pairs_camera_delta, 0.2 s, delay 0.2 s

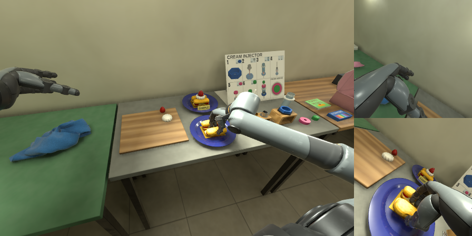R 182 47 663, 0 77 64, -25 -62 75, 34, tips 16 22 124, 26 72 125, 6 73 125, -13 40 67. L -309 -88 381, 45 -5 89, 83 39 -40, 96, tips 17 13 122, 29 -106 123, 6 -107 125, -18 -107 121. Base. Head -23 39. Camera 503, 0 -78 -63

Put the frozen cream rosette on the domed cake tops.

R: position x=+0 y=+0 z=-2 rotation rx=+5.4 ry=-0.9 rz=+1.1 grip=+1 thumb thumb_x=+0 thumb_y=+0 thumb_z=+0 index index_x=+0 index_y=+0 index_z=+0 middle middle_x=+0 middle_y=+0 middle_z=+0 ring ring_x=+0 ring_y=+0 ring_z=+0 | L: position x=+0 y=+0 z=+0 | base forward=+0 left=+0 turn_left=+0.0
